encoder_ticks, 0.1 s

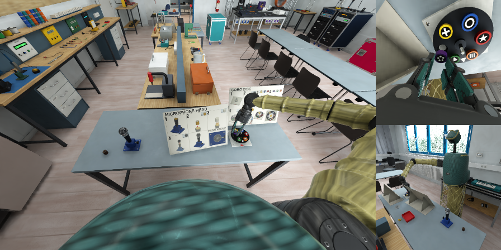R joints 95 73 63 106 107 74 71, 587 -435 961, -26 26 -93, -71 -70 0, 26. Torso joints 811. Base. Head -10 50. Camera 126 -15 1655, 63 -11 -77, -17 -98 0
3124,2877,2770,3249,3270,2891,2861,26,811,0,0,2048,1933,2617

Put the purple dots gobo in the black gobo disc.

3117,2879,2765,3247,3270,2872,2879,0,811,0,0,2048,1934,2617
